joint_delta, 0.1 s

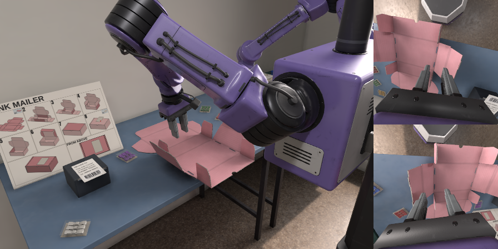R joints 135 31 32 111 -39 -48 45, 483 -146 185, 7 21 -98, -22 96 19, 44. L joints 135 33 33 113 -40 -52 61, 469 149 189, 4 -19 -98, 0 98 -19, 30. Torso joints 761. Base. Camera -206 669 650, 69 -56 -46, -64 -76 -3

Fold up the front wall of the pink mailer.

R454563573523390447566506 L517483490530477521530500 B500500500
